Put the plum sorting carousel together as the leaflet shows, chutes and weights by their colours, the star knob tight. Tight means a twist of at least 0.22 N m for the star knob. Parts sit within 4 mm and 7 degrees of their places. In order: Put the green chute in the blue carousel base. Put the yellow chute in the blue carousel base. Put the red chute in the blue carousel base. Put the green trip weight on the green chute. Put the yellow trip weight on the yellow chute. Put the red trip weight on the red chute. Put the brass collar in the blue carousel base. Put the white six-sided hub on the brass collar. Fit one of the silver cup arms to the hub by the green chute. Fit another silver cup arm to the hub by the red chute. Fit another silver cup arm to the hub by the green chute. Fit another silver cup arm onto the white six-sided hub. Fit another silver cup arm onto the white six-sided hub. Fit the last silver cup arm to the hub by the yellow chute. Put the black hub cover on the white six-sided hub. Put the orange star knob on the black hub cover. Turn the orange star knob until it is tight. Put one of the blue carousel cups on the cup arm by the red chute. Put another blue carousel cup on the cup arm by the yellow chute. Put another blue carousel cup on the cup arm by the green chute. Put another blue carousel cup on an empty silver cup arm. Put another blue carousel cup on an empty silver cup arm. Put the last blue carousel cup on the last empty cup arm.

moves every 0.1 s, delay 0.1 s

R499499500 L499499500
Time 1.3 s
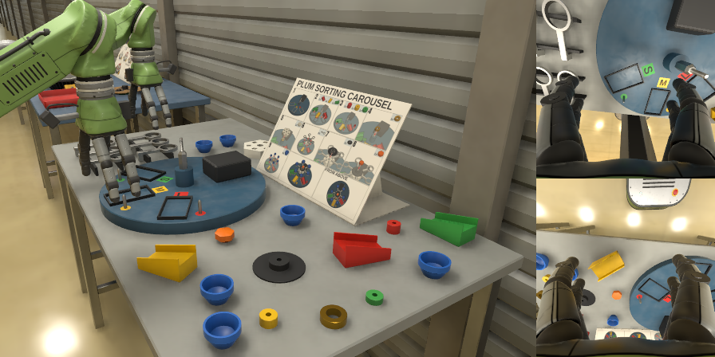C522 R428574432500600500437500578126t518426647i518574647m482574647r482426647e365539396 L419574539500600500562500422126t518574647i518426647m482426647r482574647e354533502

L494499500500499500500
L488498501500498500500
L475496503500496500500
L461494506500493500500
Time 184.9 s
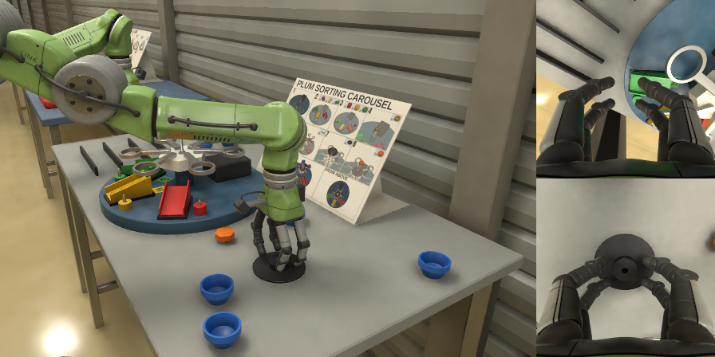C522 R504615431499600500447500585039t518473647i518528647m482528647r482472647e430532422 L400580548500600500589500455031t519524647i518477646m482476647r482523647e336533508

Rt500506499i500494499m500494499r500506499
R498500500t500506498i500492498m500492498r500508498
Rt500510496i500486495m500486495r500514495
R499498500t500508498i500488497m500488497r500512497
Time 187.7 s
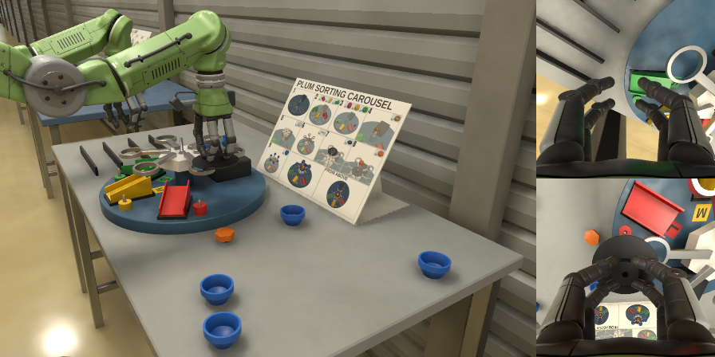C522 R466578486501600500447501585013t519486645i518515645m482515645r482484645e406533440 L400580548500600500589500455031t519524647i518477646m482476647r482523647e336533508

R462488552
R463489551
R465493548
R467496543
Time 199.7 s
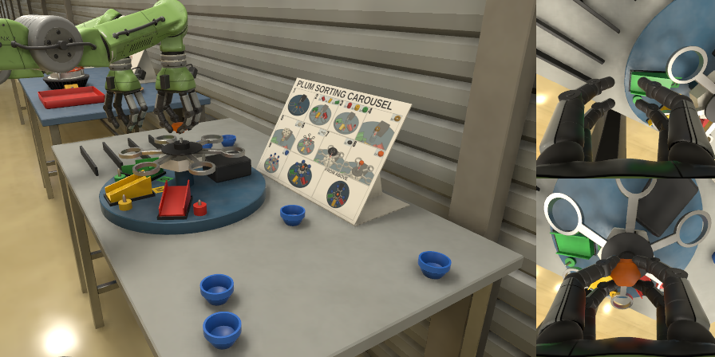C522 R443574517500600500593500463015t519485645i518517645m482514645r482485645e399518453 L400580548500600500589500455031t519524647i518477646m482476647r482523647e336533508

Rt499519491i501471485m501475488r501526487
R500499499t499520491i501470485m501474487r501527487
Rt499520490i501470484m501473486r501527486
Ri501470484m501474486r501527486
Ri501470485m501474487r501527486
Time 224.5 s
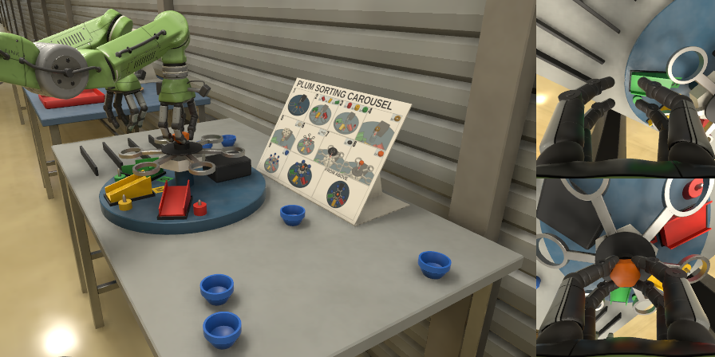C522 R443580517500600500448500415015t520484645i518516645m482514645r482485645e400531453 L400580548500600500589500455031t519524647i518477646m482476647r482523647e336533508

R500498497500561500500
R500498497500561500500
R499498497500561500500
R499498497500561500500
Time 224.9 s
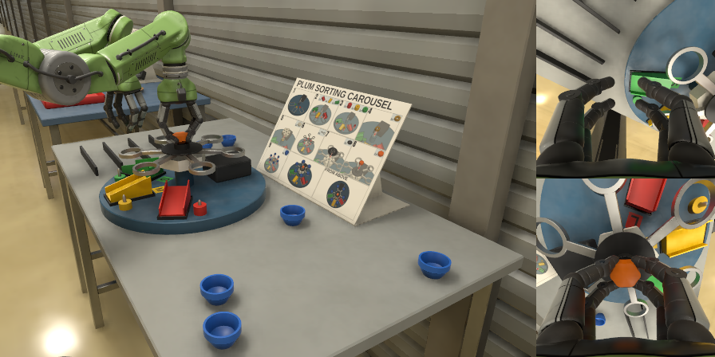C522 R443580517500600500401500485015t519484645i518515645m482514645r482485645e400533454 L400580549500600500589500455031t519524647i518477646m482476647r482523647e336533508

R499498497500561500500
R499498497500562500500
R498498497500562500500
R498498497500561500500
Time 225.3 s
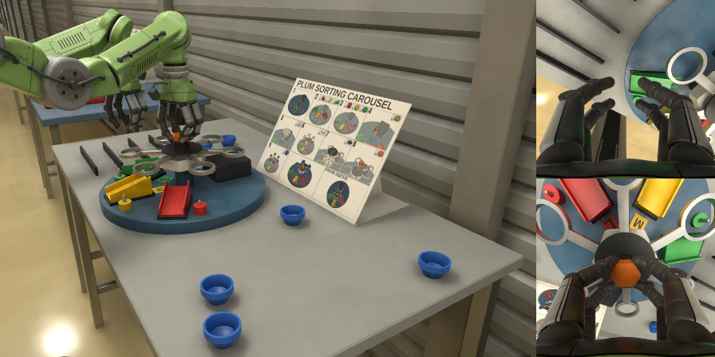C522 R443580517500600500425500567015t519485645i518516645m482514645r482485645e401536454 L400580548500600500589500455031t519524647i518477646m482476647r482523647e336533507

R498498497500561500500
R498498497500561500500
R497498497500561500500
R497498498500561500500
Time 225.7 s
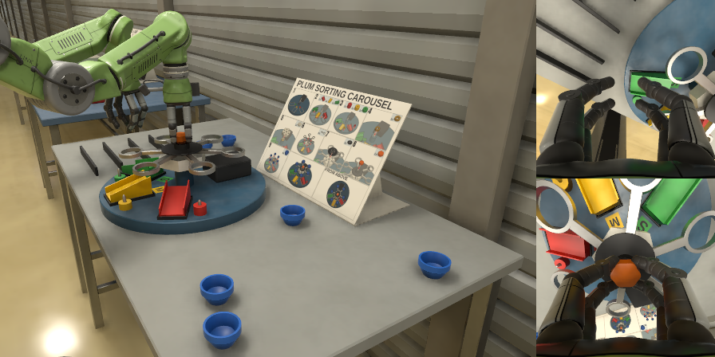C522 R444580517500600500503500600015t519485645i518516645m482514645r482486645e401538455 L400580548500600500589500455031t519524647i518477646m482476647r482523647e336533507

R497498498500561500500
R497498498500561500500
R498498498500562500500
R498497499500557500500
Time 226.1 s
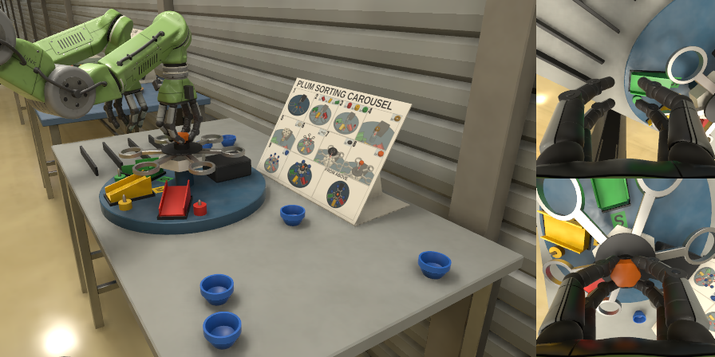C522 R444581516500600500578500562015t519485645i518516645m482514645r482486644e401539455 L400580548500600500589500455031t519524647i518477646m482476647r482523647e336533507

R498497499500537500500t499529482
hold
hold
R498497499501500500500t499530482i500459473m500460473
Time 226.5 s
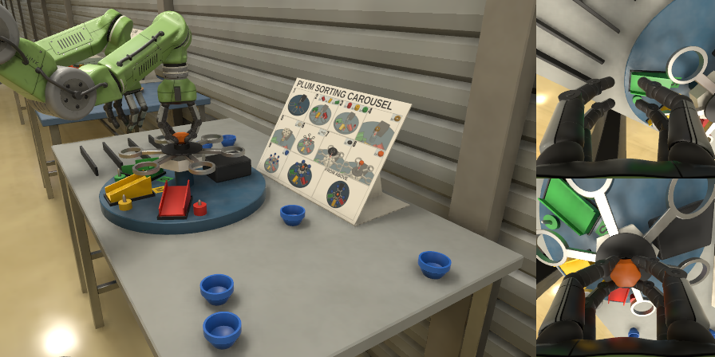C522 R443581516500600500597500523015t519485645i518516645m482514645r482486645e401540455 L400580548500600500589500455031t519524647i518477646m482476647r482523647e336533507

hold
hold
Rt499524487i500466481m500468481r500531482
Rt500508497i500487496m500488496r500512496
R498496499t500499500i500500501m500500501r500500501
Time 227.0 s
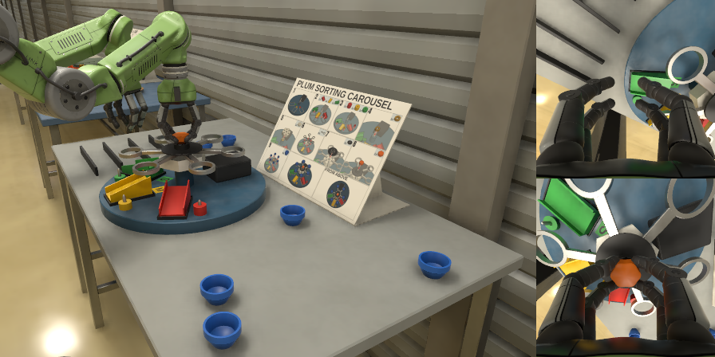C522 R443580516500600500598500522016t520485645i518516645m482515645r482485645e401540455 L400580548500600500589500455031t519524647i518477646m482476647r482523647e336533507

Rt500499500i500501500m500501500r500499500
Rt500498499i500501499m500501499r500499499
R499498500500496500500t500498500i500501499m500501499r500498499
R499498500500475500500t500494500i500504499m500505499r500493500
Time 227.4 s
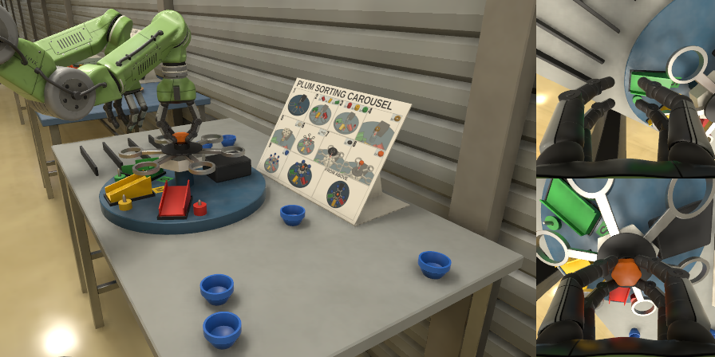C522 R443580516500600500597500524022t520482645i518520646m482518646r482483645e401540455 L400580548500600500589500455031t519524647i518477646m482476647r482523647e336533508

R499499499500453500500t499493501i500506500m500508500r500490501
R500500498500442500500t499494501i500507500m500508501r500491501
R500500498500440500500t499496501i500504501m500505501r500495501
R500499499500439500500
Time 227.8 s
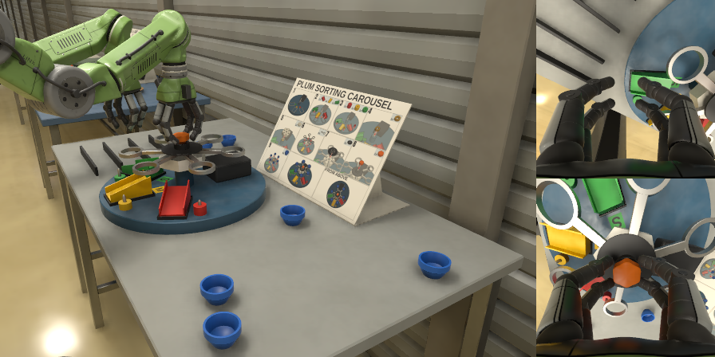C522 R443580516500600500555500583035t519475646i518526646m482526646r482474646e401539455 L400580548500600500589500455031t519524647i518477646m482476647r482523647e336533508

R499499499500438500500
R499499499500439500500
R499499499500439500500
R499500499500440500500
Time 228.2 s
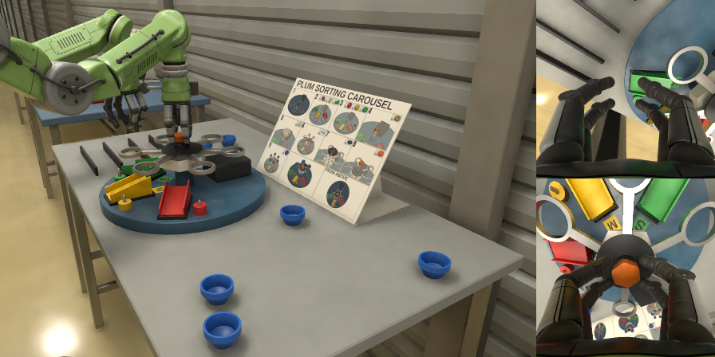C522 R443580516500600500471500596037t519474646i518527647m482526646r482473646e401537454 L400580548500600500589500455031t519524647i518477646m482476647r482523647e336533508

R499499499500439500500
R499499499500439500500
R500499499500439500500
R500499499500439500500
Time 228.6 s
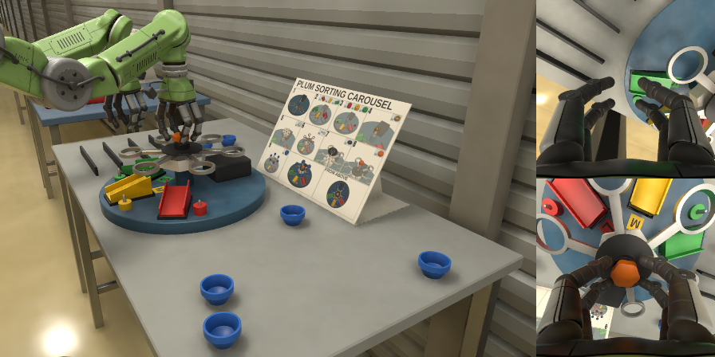C522 R443580517500600500408500539037t519474646i518527647m482526646r482473646e401535454 L400580548500600500589500455031t519524647i518477646m482476647r482523647e336533508

R500499499500439500500
R499499499500439500500
R499500498500439500500
R499499499501440500500
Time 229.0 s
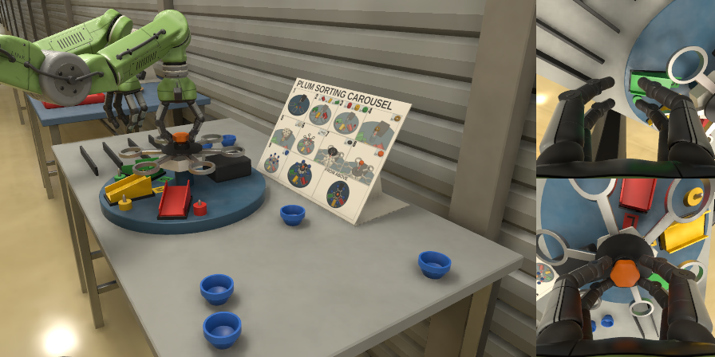C522 R443580516500600499411499454037t519474646i518527647m482526646r482473646e400532454 L400580548500600500589500455031t519524647i518477646m482476647r482523647e336533508

R500499499501439500500
R499499499500439500500
R499499499500439500500
R499499499500439500500
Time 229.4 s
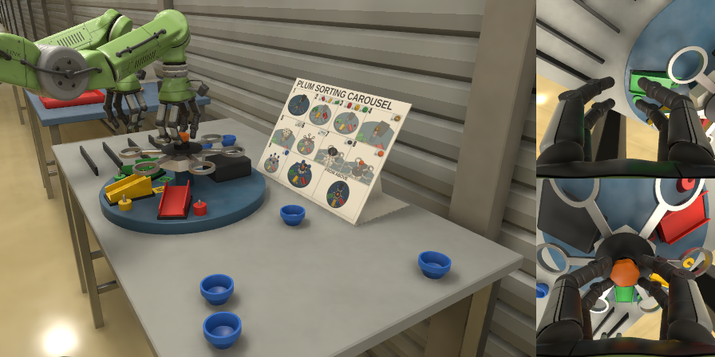C522 R443580516500600499478499403037t519474646i518527647m482526646r482473646e400529454 L400580548500600500589500455031t519524647i518477646m482476647r482523647e336533508

R500499499501439500500
R500499499501439500500
R499500498500443500500
R499499499500463500500
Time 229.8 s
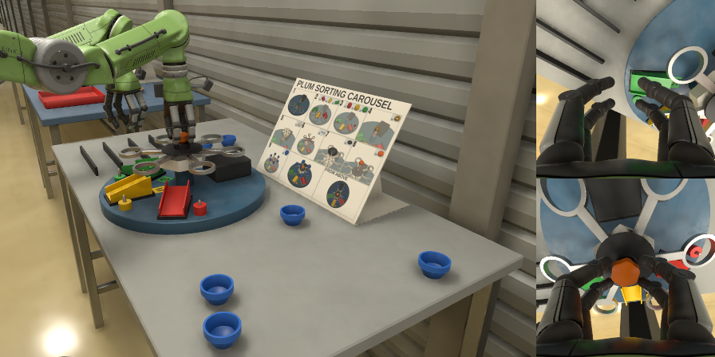C522 R443580516500600500559500419037t519474646i518527647m482526646r482473646e400526453 L400580548500600500589500455031t519524647i518477646m482476647r482523647e336533508

hold
hold
R500499499
hold
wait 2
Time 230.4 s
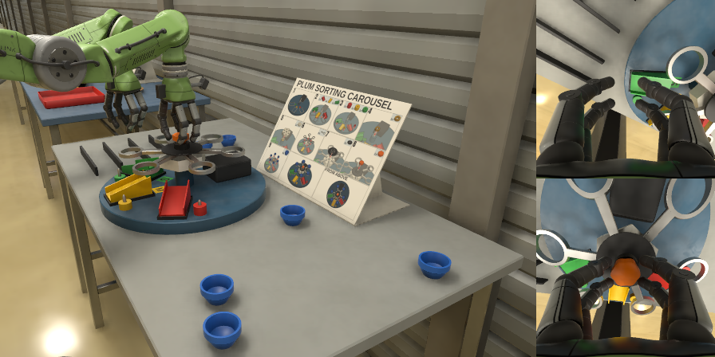C522 R443580516500600500568500427037t519474646i518527647m482526646r482473646e400526453 L400580548500600500589500455031t519524647i518477646m482476647r482523647e336533508

R500499498
R500499498500499500500
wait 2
R499500499t500502500i500497500m500498500r500502500
Rt500507500i500491500m500492500r500508500e499496499
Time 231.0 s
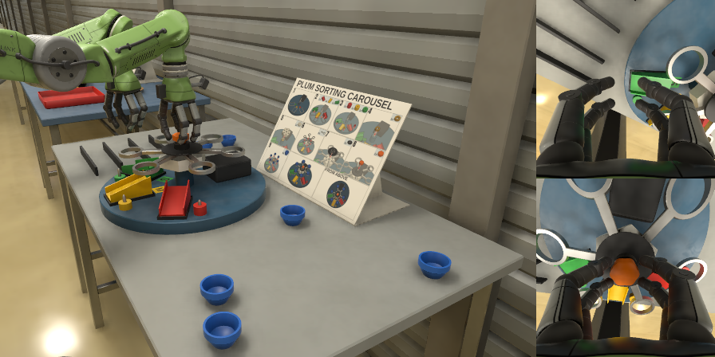C522 R443580516500600500569500428036t519474646i518527647m482526646r482473646e400526453 L400580548500600500589500455031t519524647i518477646m482476647r482523647e336533508

Rt500511500i500488500m500489500r500511500
R500500499t500511500i500488500m500489500r500511500
Rt500503499i500494498m500495498r500505498
R500500498500504500500t500513494i500479490m500481491r500519491
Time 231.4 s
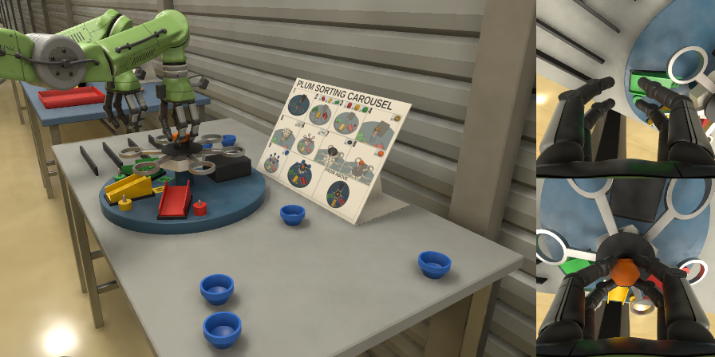C522 R443580516500600500569500428019t519482647i518517647m482516646r482482647e400525453 L400580548500600500589500455031t519524647i518477646m482476647r482523647e336533508

R500501498500525500500t500526486i500463477m500466479r500535479
R499500499500547500500t500526486
R499499499500559499500r500534480
R500499499500562499500t499528484i500461475m500465478r500538477
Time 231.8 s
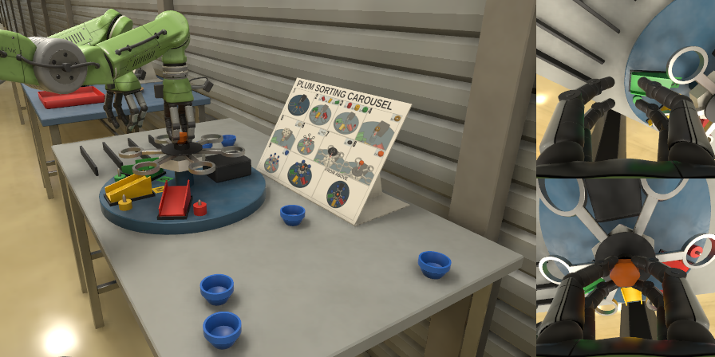C522 R443580516500600500520500402015t519484645i518515645m482514644r482485645e400528453 L400580548500600500589500455031t519524647i518477646m482476647r482523647e336533508

R500498498500562500500t499531481i500458470m500461473r500541472
R500498498500562500500m500461474
R501498498500562500500t499531482
R500498497500562499500t499530482r500541473
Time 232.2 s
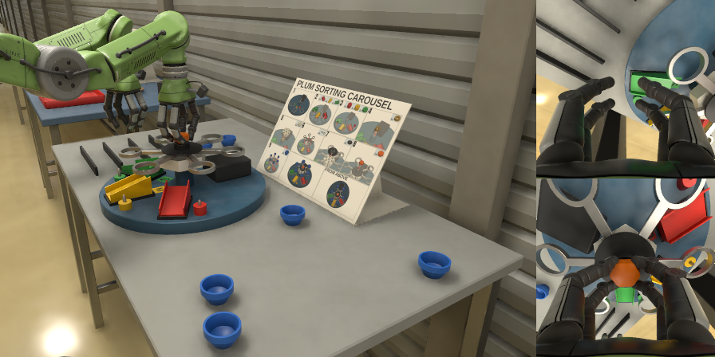C522 R443580517500600500438500422015t519484645i518515645m482514644r482485644e400531453 L400580549500600500589500455031t519524647i518477646m482476647r482523647e336533508

R500498497500562499500
R500498497500562500500
R500498497500562500500
R500498496500562500500
